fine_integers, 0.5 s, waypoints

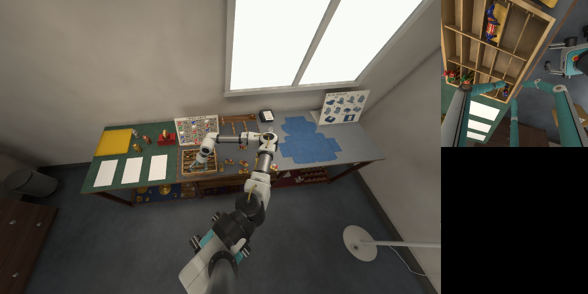R 491 -236 106, 17 31 -94, -73 68 9, 44, tips 0 -30 199, 24 14 199, -24 13 200. Base. Head -44 58. Camera 43 -57 1140, 38 -36 -85, -69 -72 0
49082,-23628,10617,-11152,26160,3212,4421,0,-3006,19940,2396,1361,19920,-2445,1346,19965,0,0,0,-7650,10130

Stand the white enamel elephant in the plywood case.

36219,-38694,10905,-9552,27312,2616,4379,0,-2849,19954,2444,1399,19944,-2471,1350,19961,-5,6,4,-7631,10133
